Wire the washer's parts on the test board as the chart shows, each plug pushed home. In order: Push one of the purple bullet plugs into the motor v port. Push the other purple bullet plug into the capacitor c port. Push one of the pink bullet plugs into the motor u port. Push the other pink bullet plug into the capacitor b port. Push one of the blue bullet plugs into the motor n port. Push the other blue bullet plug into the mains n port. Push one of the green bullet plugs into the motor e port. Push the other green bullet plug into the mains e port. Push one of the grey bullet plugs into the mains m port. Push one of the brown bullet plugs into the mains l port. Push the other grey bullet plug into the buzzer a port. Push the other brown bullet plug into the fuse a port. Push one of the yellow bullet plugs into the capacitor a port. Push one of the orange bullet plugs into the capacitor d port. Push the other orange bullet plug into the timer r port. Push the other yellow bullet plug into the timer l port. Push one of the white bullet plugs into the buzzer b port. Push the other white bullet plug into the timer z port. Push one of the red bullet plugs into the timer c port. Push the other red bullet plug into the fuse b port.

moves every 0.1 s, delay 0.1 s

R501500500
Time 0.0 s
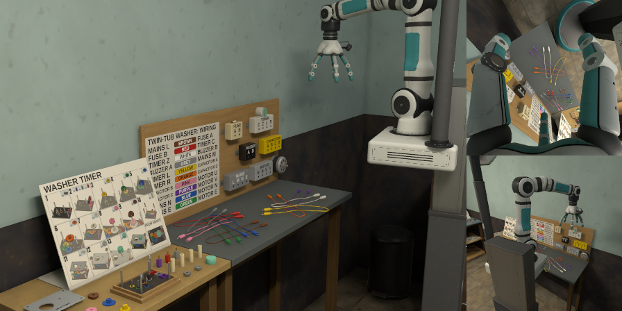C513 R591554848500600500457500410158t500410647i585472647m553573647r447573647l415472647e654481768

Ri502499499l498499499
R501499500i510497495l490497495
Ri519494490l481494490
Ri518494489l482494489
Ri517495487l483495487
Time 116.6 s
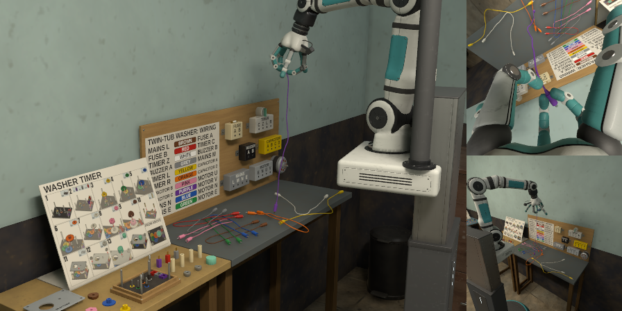C513 R540543776468593516416464541019t500483633i613464629m511514633r489514633l387463629e624482687

hold
hold
Rr520498490
hold
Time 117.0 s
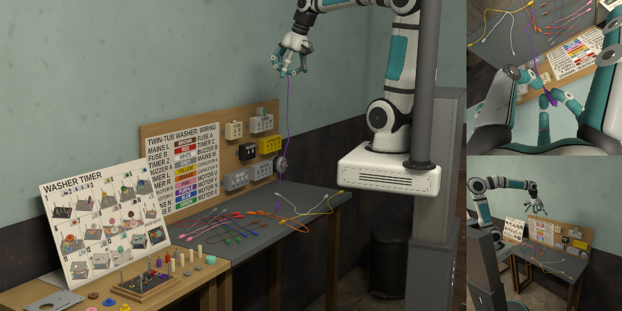C513 R540543776468593516416464541019t500483633i613464629m511514633r489514633l387463629e624482687

Rr520498489
hold
R500500502
R500500505m479498489
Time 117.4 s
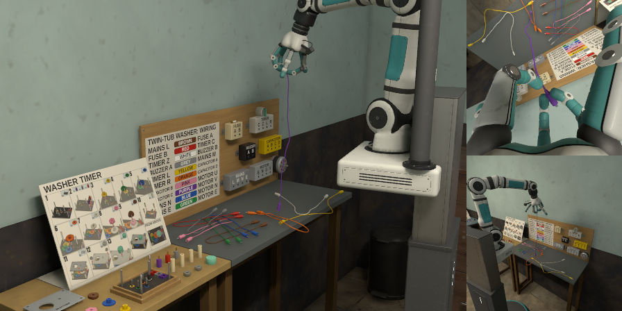C513 R540543776468593516416464541019t500483633i613464629m511514633r489514633l387463629e624482687

R499499509
R499499512r520497489
R499500515
R498500517
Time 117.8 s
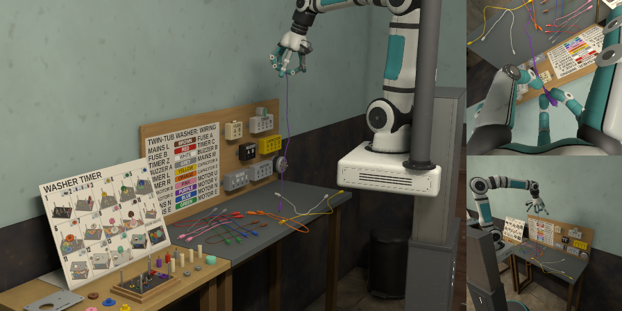C513 R539543781468593516416464541019t500483633i613464629m511514633r489514633l387463629e621481690

R498500518
R498499517
R499500516
R498500517
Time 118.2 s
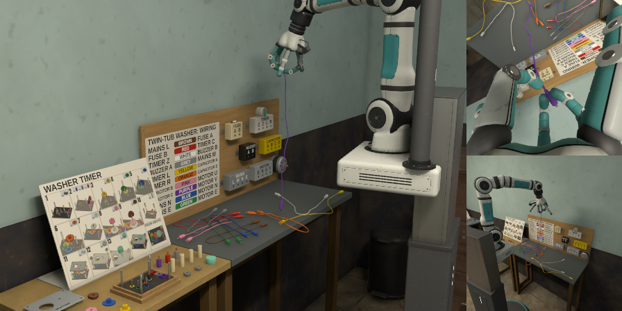C513 R538543788468594516416465541019t500483633i613464629m511514633r489514633l387463629e618481695

R498500517r521497488
R498502517m478498488
R499505517
R499509516
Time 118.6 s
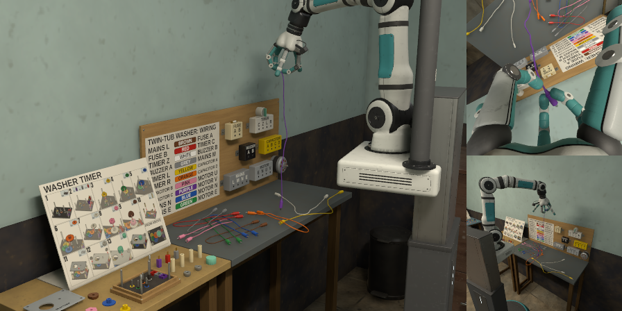C513 R536545796468594516416465541019t500483633i613464629m511514633r489514633l387463629e613481702

R499511515
R499513513
R501514511m478497488
R504515510500501500500
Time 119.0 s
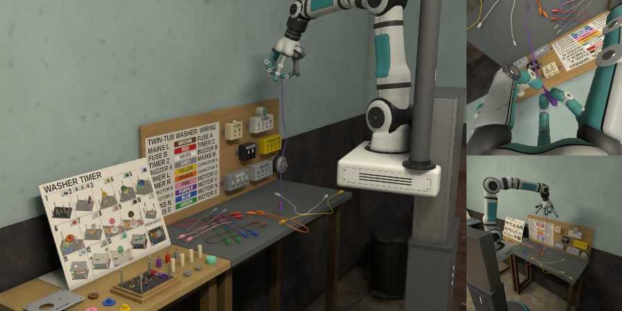C513 R536550801468594516416465541019t500483633i613464629m511514633r489514633l387463629e611482705

R508515512
R511514516500502501500
R514516520501502501500
R517518523501502501500r521497487
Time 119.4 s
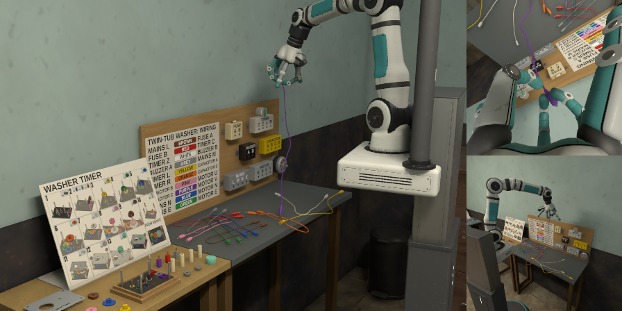C513 R539556808468593516417464543019t500483633i613464629m511514633r489514633l387463629e609482709

R519520526501503501500m477497487
R520522528501503502500r522497487
R520524529502503502500
R521526530502503502500
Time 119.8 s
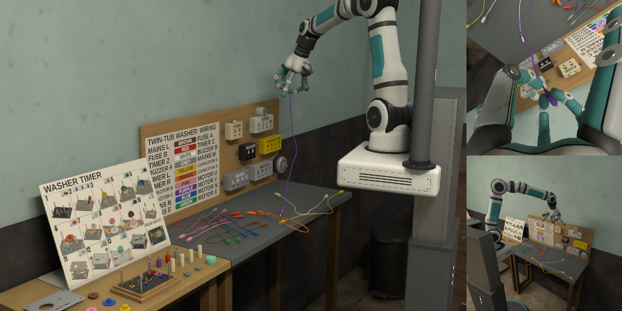C513 R547566819466592518420462546019t500483633i613464629m511514633r489514633l387463629e607484716

R521527530502503502500
R521528530502503503500
R520528529502503503500
R520528527502503502500
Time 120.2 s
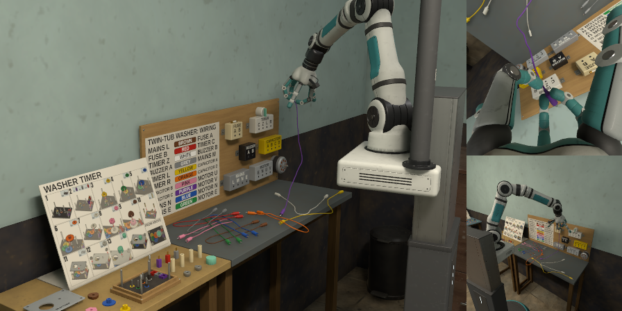C513 R555578833464591522423458548019t500483633i613464629m511514633r489514633l387463629e607487726

R518526524502503502500
R515523521502502502500
R513519517502502502500m477497486
R510515513
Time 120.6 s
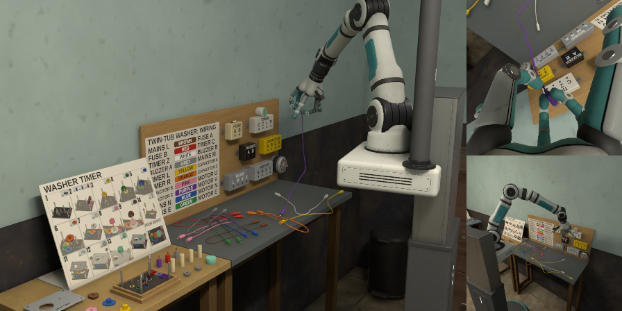C513 R563591845462589526427454550019t500483633i613464629m511514633r489514633l387463629e607492738

R507509507501501501500
R503504503
Rr523497487
R501499499
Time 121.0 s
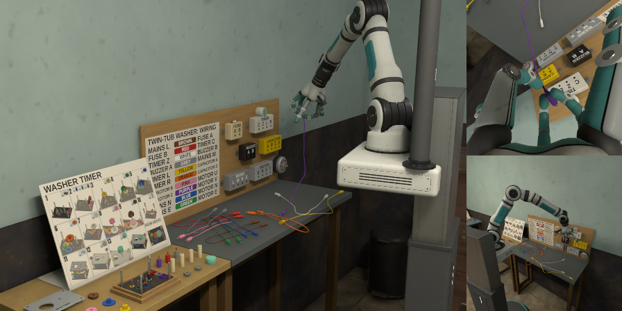C513 R564594847461588526428453550019t500483633i613464629m511514633r489514633l387463629e607494741

hold
hold
Rm476497486
hold
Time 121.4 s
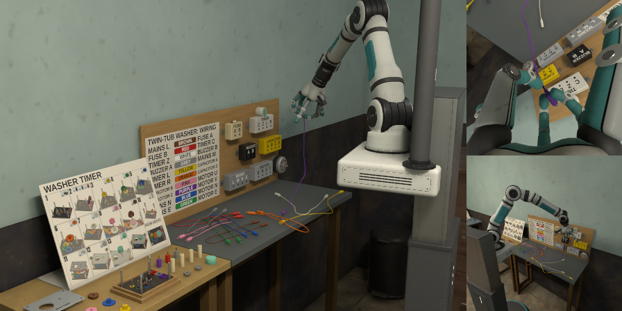C513 R564594847461588527428453550019t500483633i613464629m511514633r489514633l387463629e607494741

Rr523497486
R500499497
hold
hold
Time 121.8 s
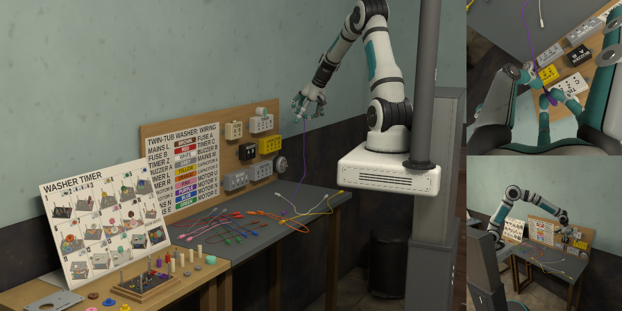C513 R564594847461588527428453550019t500483633i613464629m511514633r489514633l387463629e607493741

Rm476497485
R500501499
R500505499e500506499
R501512499e500513499
R501518498r524497486e500519499
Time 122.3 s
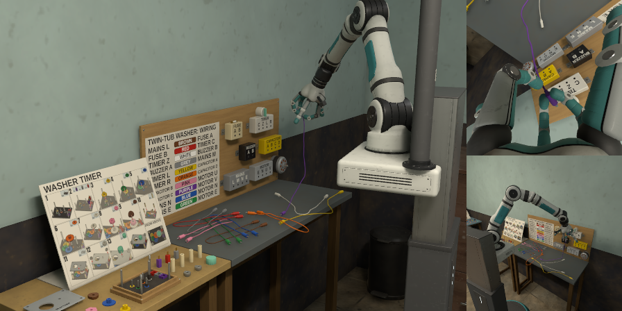C513 R564595847461588527428453550019t500483633i613464629m511514633r489514633l387463629e607494741

R501522499e500521500
R500524499e500522501
R500523499e500521501
R501521499e500520500
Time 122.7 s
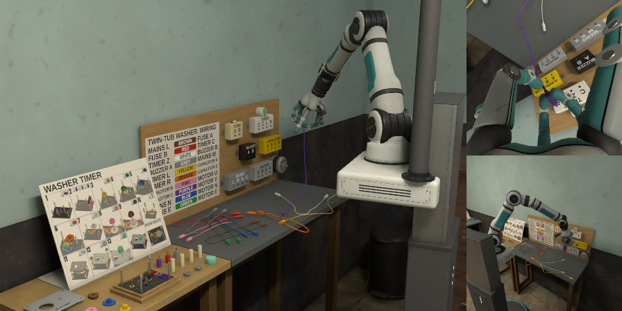C513 R564606847461588527428453550019t500483633i613464629m511514633r489514633l387463629e607506741

R501517499e500519499
R501517499m475497485e500519499
R500518499e500520499
R500520499e500521499
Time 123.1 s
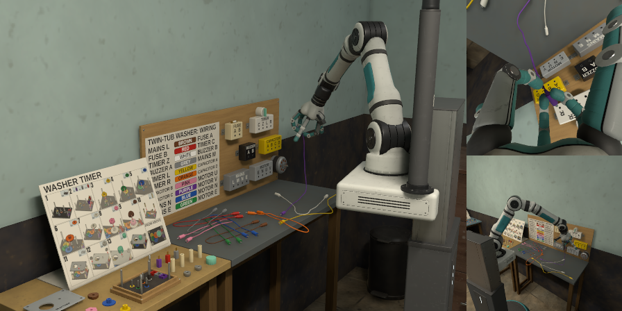C513 R564615847461588527428453550019t500483633i613464629m511514633r489514633l387463629e607514741

R500520499e500521499
R501520499e500520499
R501519499e500520499
R501519499m475497484e500520499
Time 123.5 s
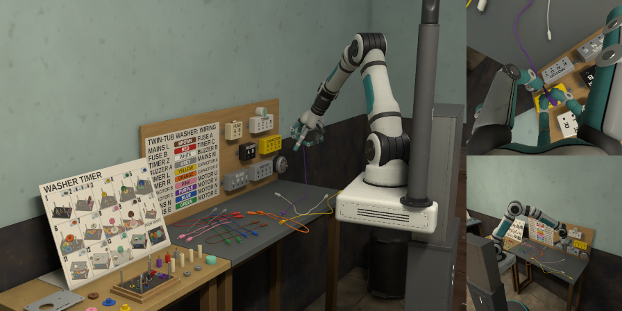C513 R564623847461588527428453550019t500483633i613464629m511514633r489514633l387463629e607521741

R500518499e500520499
R500514499e500519497
R501507499e500513497
Rr525497485
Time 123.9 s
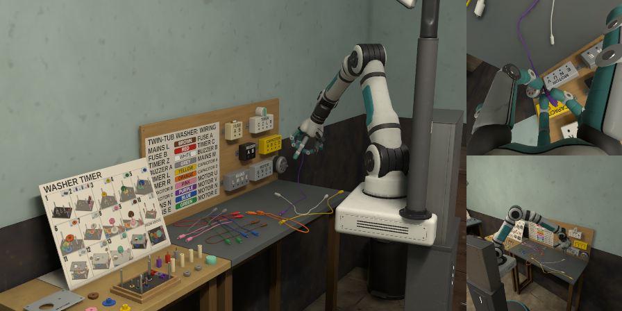C513 R564631847461588527428453550019t500483633i613464629m511514633r489514633l387463629e607530741

hold
R500500499
hold
hold
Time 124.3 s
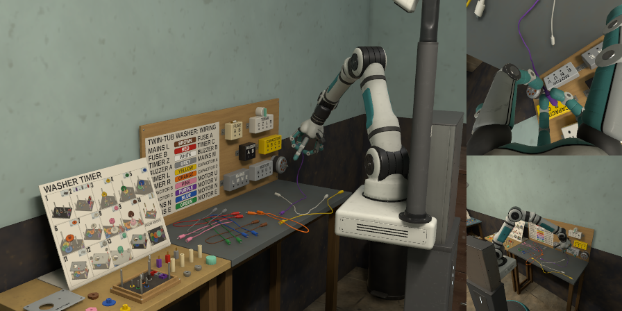C513 R564631847461588527428453550019t500483633i613464629m511514633r489514633l387463629e607531740

Rr525496485
hold
hold
R496510510501500501500m474497484
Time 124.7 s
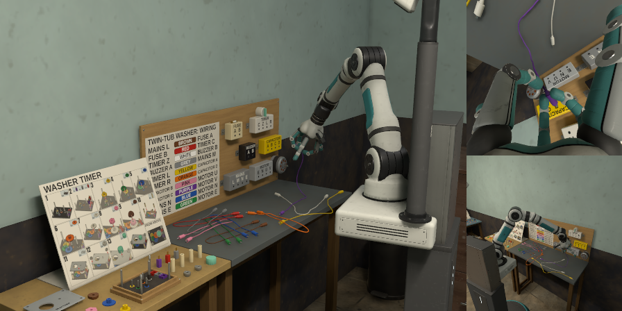C513 R564631847461588527428453550019t500483633i613464629m511514633r489514633l387463629e607531740

R491520522503500502500
R483527532503500503500
R478528537503500504500
R474528538503500504500m474497483
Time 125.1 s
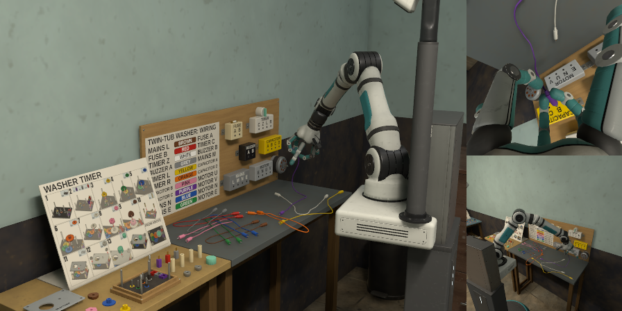C513 R559641858458586529429449549019t500483633i613464629m511514633r489514633l387463629e604541753

R472523537503500504500
R473515531
R477508523502501502500
R486502511
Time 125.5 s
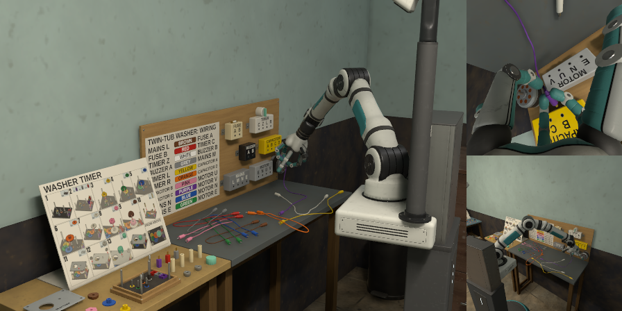C513 R548650871455584530431446548019t500483633i613464629m511514633r489514633l387463629e599552763

hold
R500497499
hold
Rr526496484
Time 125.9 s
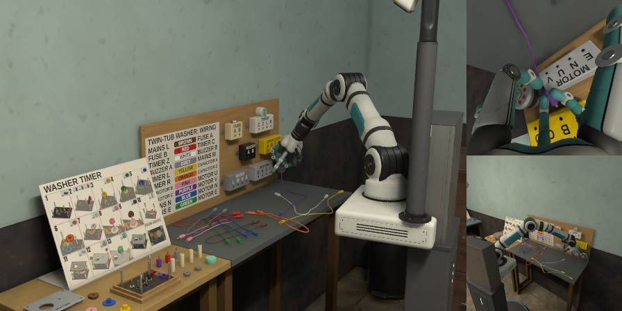C513 R544650875454583532432444547019t500483633i613464629m511514633r489514633l387463629e598555765

hold
hold
R496498502
R492497506500499500500
R492498506
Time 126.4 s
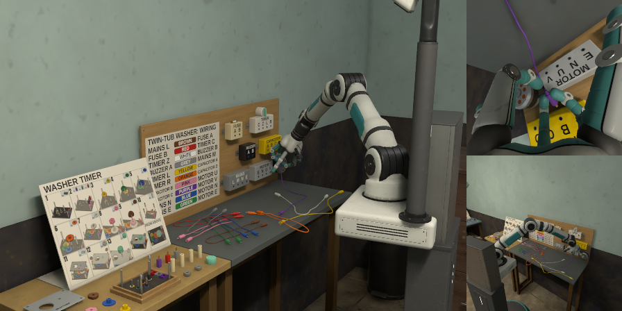C513 R544650875454583532432444547019t500483633i613464629m511514633r489514633l387463629e597556765

R494498504
R496497501m473497483
R498496499
R501494498501500501500
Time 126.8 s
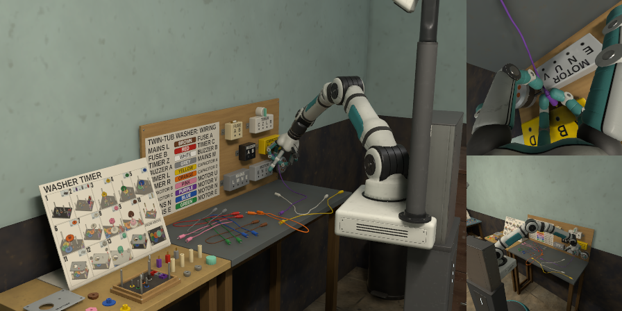C513 R541650878454583532431444547019t500483633i613464629m511514633r489514633l387463629e596558767

R503493498
R503491497501500501500
R503489497501500502500
R503488498t500500501
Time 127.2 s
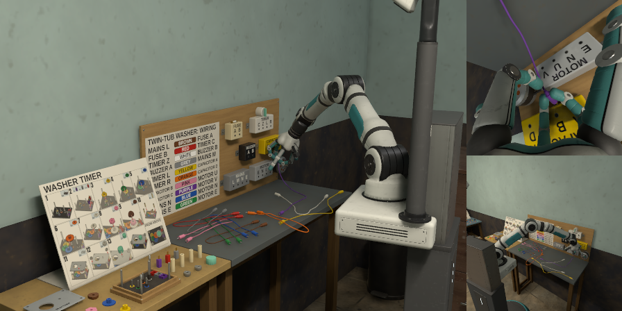C513 R541648877453582532432443546018t500483632i613464629m511514633r489514633l387463629e597556766

R503488498502500502500
R504490497r526497484
R507494494t500499502
R512501491500500499500m473497482
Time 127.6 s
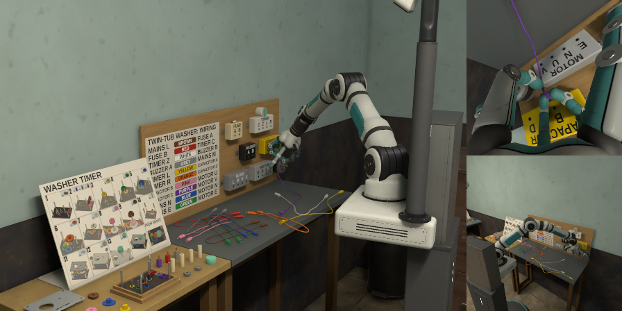C513 R542645877452581533433442546018t500484632i613464629m511514633r489514633l387463629e598554765

R515509489499500498500m473498482
R511525491497500497500
R506534495496500495500t500500499r526497483
R501536497496500494500
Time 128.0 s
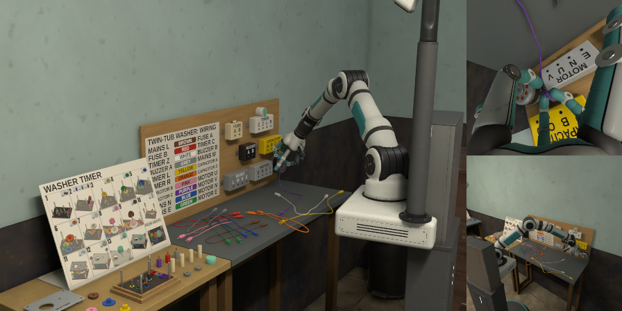C513 R548652873455584531431445547019t500482634i613464629m511514633r490514633l387463629e598555766

R498533499496500495500
R496527501497500496500t500501499
R494520503498500496500r526498484
R496510502t500501499
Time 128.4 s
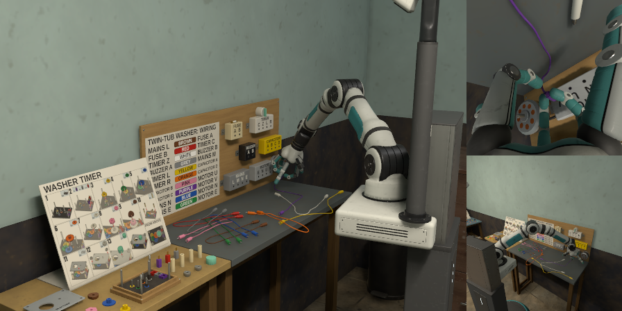C513 R546666873461588526427453550019t500482633i613464629m511514632r490514632l387463629e595564770

hold
Rt500501499
R500499499
R500499499t500502499
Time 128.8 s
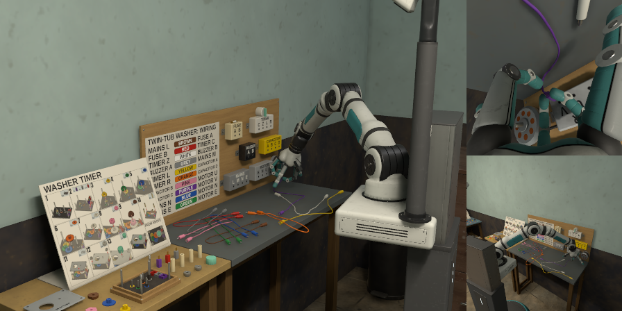C513 R546668874462589526427454550019t500483633i613464629m510514632r490514632l387463629e595565771

hold
hold
R497496501
R493495503r527498484
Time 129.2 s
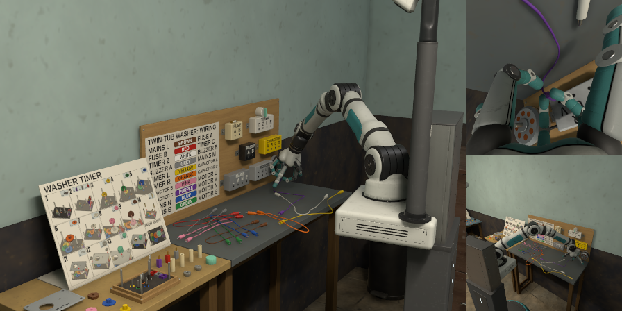C513 R545667874462589526427454550018t500483633i613464629m510514632r490514632l387463629e595565771

R492496503
R494498503t500501498m472499483
R495497503502500503500
R496496502505500507500
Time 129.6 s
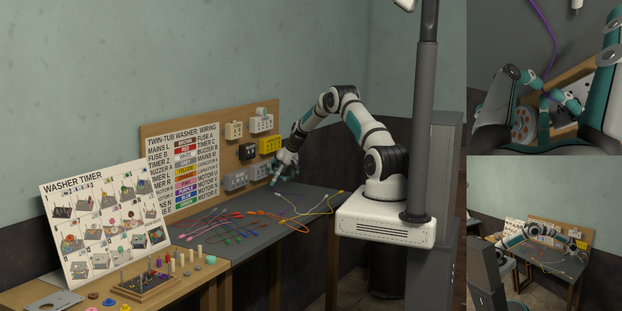C513 R542667876461588526427453550018t500483632i613464629m510513632r490513632l387463629e594567772

R495496502507500509500r527499484
R495496503507500510500m472500485
R496496502505500507500t500501500r527501485
Rr528502486
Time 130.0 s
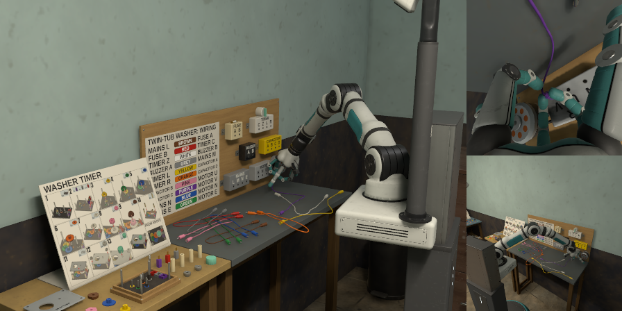C513 R541667877451581533433441546015t500483631i613464629m510510630r489511631l387463629e596565771

Rt500501501m473503487r528503487
R498495501m473504488
Rt500500501
Rm474505489r528504488
R498495502501500501500
R496495503504500505500t500499501m474506490r527504489
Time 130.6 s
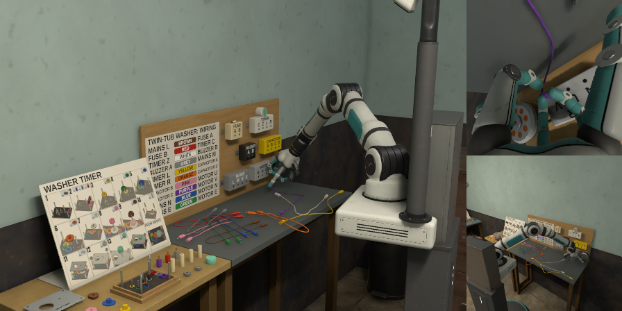C513 R541667877451581533434441546015t500484632i613464629m510510631r489511631l387463629e596565771

R494495503507501509500r527505489
R493495503507501509500m474507490
R493495504506500508500m474508491
R493495505505500505500m475509492r526508491
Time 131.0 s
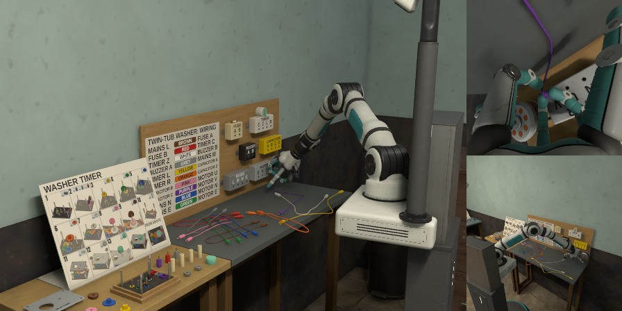C513 R540667877444573538440432542014t500483633i613464629m511509630r489509630l387463629e597564771

R493495505m475510493
R493496504m475511495r525510493
R494498502m475511495r525510493
R495498502m476512496r524511494
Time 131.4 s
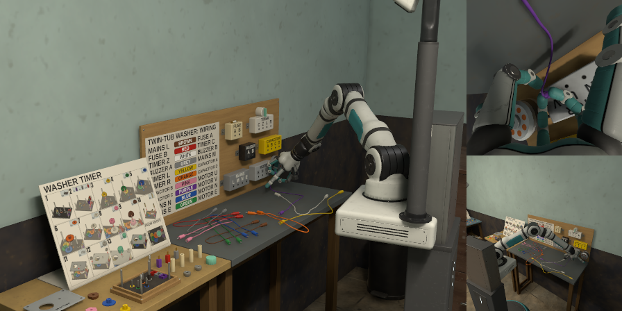C513 R539667879441570541443428540014t500483633i613464629m511508629r490509629l387463629e597565772

R495499502m476513497r524512495
Rr524513495
Rm476514498r524513496
Rm476515498r524514497
Rr523514497
Rt500499500m478517499r522516497
R497500500t500495500m480521499r519520497
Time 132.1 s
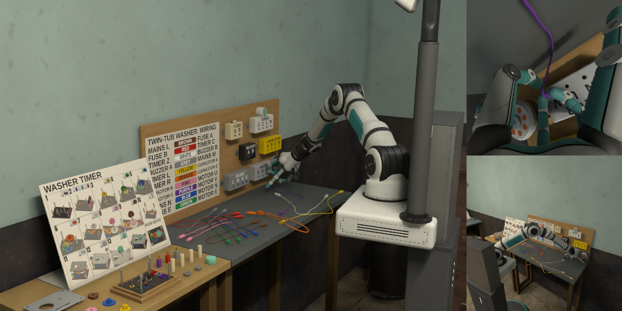C513 R539667878441569541443428540015t500483633i613464629m511510630r490510631l387463629e597565772

R499501499t500492499m483525499r516524497
R499501499t500490499m486527498r513526497
R498499500t500493500m487524498r512523497
R498497500m488521498r512520497
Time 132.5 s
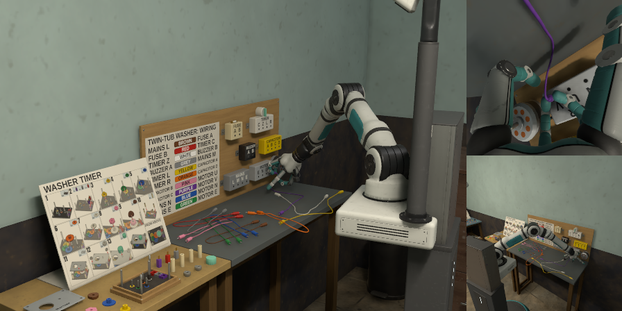C513 R541669877441569541443428540034t500475632i613464629m511522631r489522631l387463629e598565772

R498496500m487518498r513517498
R498495500m488514498r512514498
R498494500m488512499r512511499
R498494500m489509499
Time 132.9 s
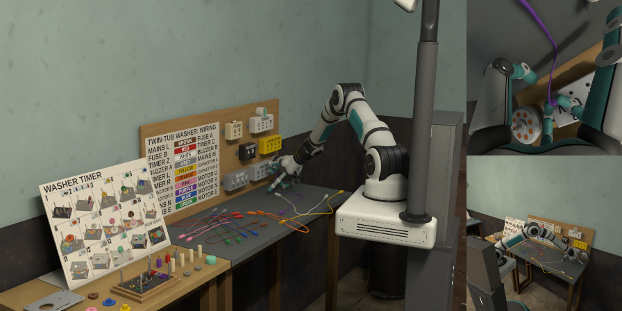C513 R542670876441569541443428540049t500471633i613464629m512532632r488532631l387463629e598565772

R499493500m490508499r511508500
R501493499m490506499r511506500
R503492497m490504499r510504500
R508490493m491502498r509502499
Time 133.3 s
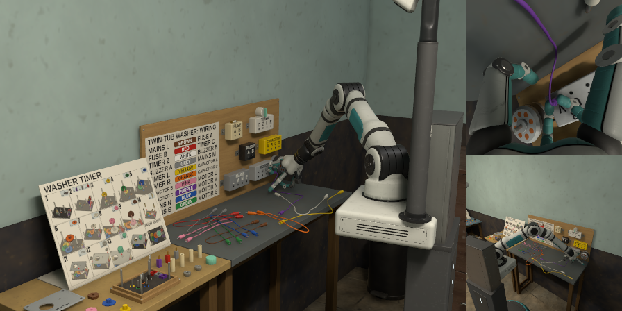C513 R542670876441570541443428540050t500471633i613464629m512534634r488533633l387463629e598564771

R513488490m491499497r509500498
R519489487m492496496r509497496
R522489483500499500500t500498500m502495500r498497500
R520488475498493498500t500501500m512494503r488495503
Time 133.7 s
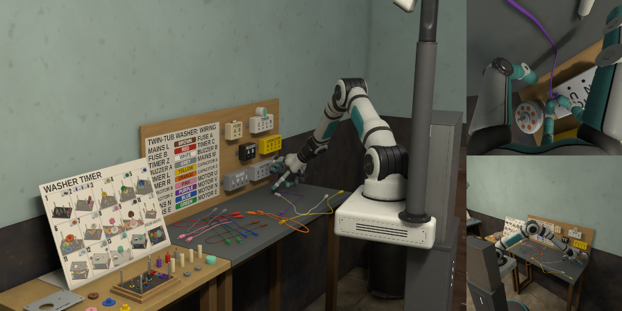C513 R547667873441569541443428540051t500471633i613464629m507535634r493534634l387463629e601559769

R515485469497486495500t500501500m512495503r487496503
R509486463496479492500
R503489460495474489500t500501500m503499500
R500492459496471487500t500502500i499500501
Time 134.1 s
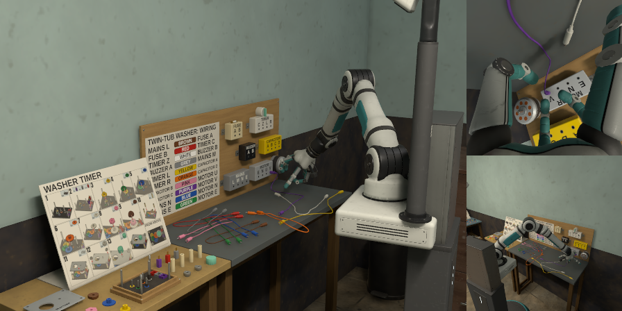C513 R553662860440575528432434530049t500472633i613464629m519528636r480529637l387463629e605551764

R497493459497470486500i498500502r500499500l502500502
R495494460498470486500t500499500i500499500m499498497r502498497l499500500
R494495460500470486500i501500500m497496497r503496496
R493497460501470487500m497496497
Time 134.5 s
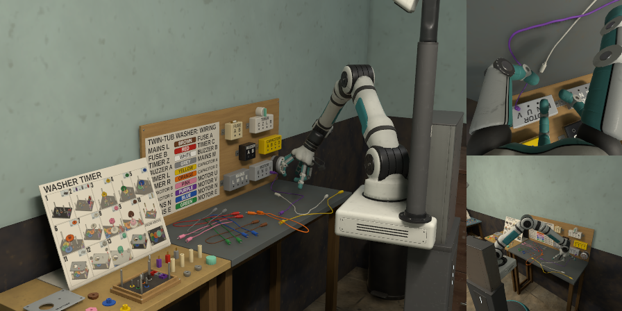C513 R553659840452588498413452494047t500472633i612463629m520527635r480527635l387463629e601546758

R492497460502470487500m498497499r502497499
R491498460504470487500m498497499r502497499
R491499461506470487500t500496500m499499499r501499499
R491501460507471488500t500500499i500500499m499498499r501498499l500500499
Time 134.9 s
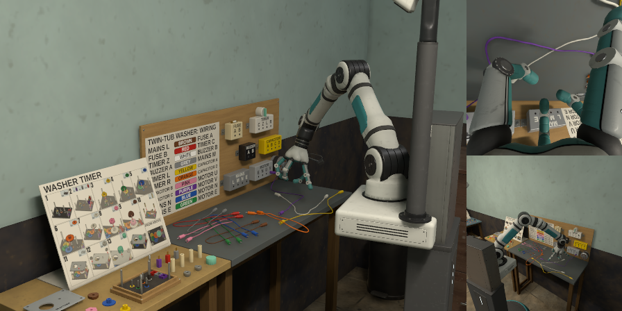C513 R550659823474595486417470453041t500471633i612464630m517523633r483523633l388464630e595541751

R490502461508471490500t500502500i502499498m499499500r501499500l498499498
R490503461510470491500
R491505461511471492500
R491508463510473493500i501500499l499500499
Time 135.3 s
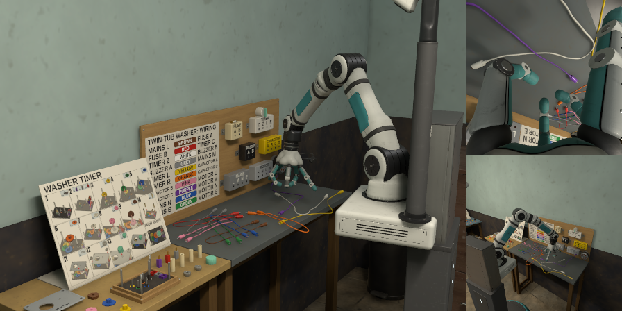C513 R547660808492599491439488421039t500472633i612464630m516522632r484522632l388464630e591536742

R492511467509475495500
R494515475508481497500
R496516482506487498500
R498510491503493499500
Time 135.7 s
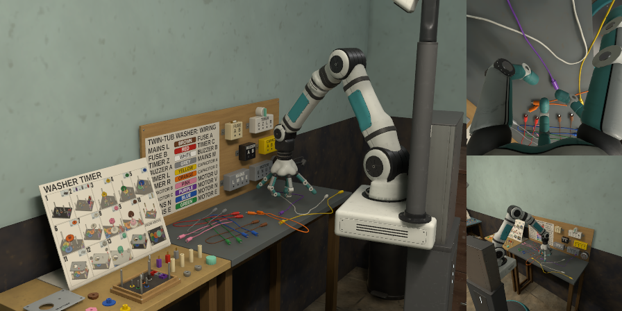C513 R543665794501600504471504404039t500472633i612464630m516522633r484522632l387464629e588532733

hold
hold
hold
hold
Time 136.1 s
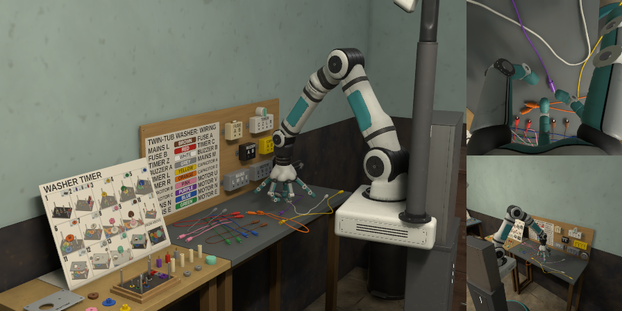C513 R543668792501600507477507403039t500472633i613464629m516522633r484522632l387464629e587532733

R501500500
R501500501
hold
hold
hold
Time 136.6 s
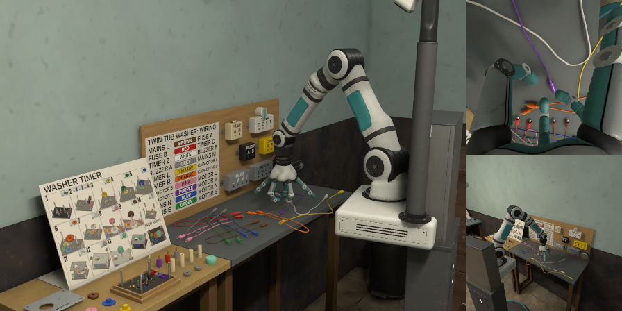C513 R543668793501600507477507403039t500472633i613464629m516522633r484522632l387464629e587533733

R501508498500501500500
R501517497
R501522497500501500500
R501521498500501500500
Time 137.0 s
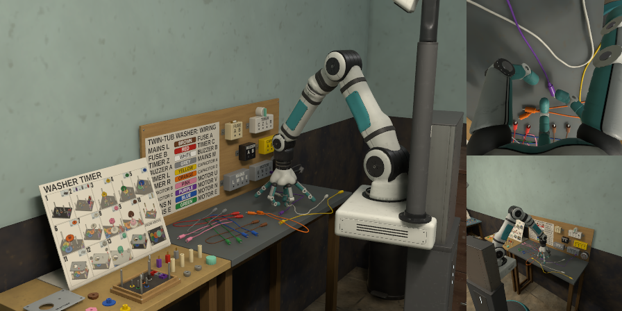C513 R543675792502600507476507403039t500472633i613464629m516522633r484522632l387464629e584535736

R501516498500501500500
R501511499
R501506500
R501503500
